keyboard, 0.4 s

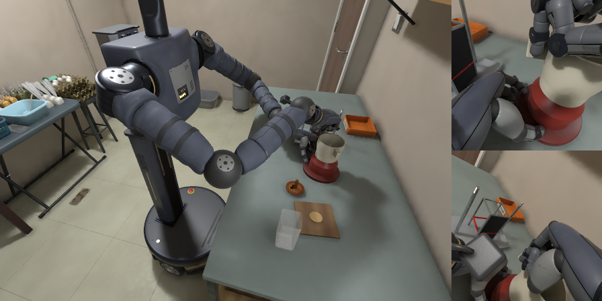R 355 462 657, 29 95 16, 82 -33 47, 0, tips 21 44 80, 17 47 124, 6 44 74, -10 40 66, -22 39 60. L 353 583 648, 21 70 -68, -96 1 -29, 44, tips 19 -6 125, 17 -88 126, 7 -44 73, -10 -41 64, -21 -40 58. Base. Camera 1428, -1 64 77, 100 2 0

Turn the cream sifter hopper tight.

R> d5 w2 index 0 1 1 L> z2
